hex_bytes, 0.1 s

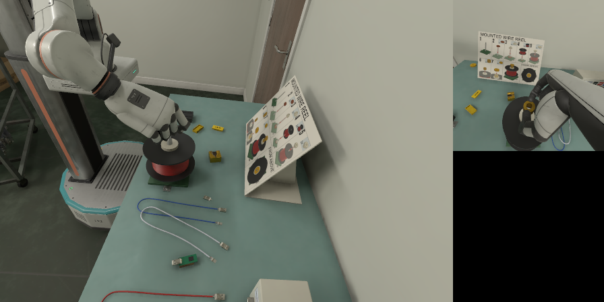R -127 391 516, 13 89 44, 96 0 -29, 13, tips 24 41 155, 25 87 157, 9 64 89, -14 60 80, -31 59 72. Base. Camera 574, 8 66 75, 99 -11 0

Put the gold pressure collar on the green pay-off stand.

7DB80D849800800800FFF800800800800800800800800800800800800800800800800800800
